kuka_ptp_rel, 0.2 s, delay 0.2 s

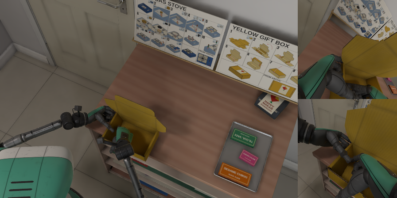R joints 23 24 -40 117 23 -69 44, 445 19 26, -6 38 -92, 98 22 3, 75, tips 16 -14 122, 14 107 123, 6 44 75, -10 40 66, -21 39 60. L joints 22 44 -38 107 60 -21 72, 515 46 68, 9 -96 -28, -97 -15 20, 71, tips 14 11 123, 15 -105 123, 6 -44 74, -10 -40 66, -22 -39 59. Torso joints 241. Base. Camera -6 -404 1437, 44 23 -87, 45 -89 -2

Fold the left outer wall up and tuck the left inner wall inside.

R: PTP_REL {A1 0.59, A2 -1.56, A3 -0.86, A4 -0.60, A5 -1.20, A6 -0.70, A7 0.59}
R: GRIP(70.4)
R: SET_index({index_x 1.1, index_y -0.6, index_z 0.4})
L: PTP_REL {A1 -0.04, A2 0.00, A3 0.05, A4 0.04, A5 -0.07, A6 -0.03, A7 0.05}
L: GRIP(71.7)
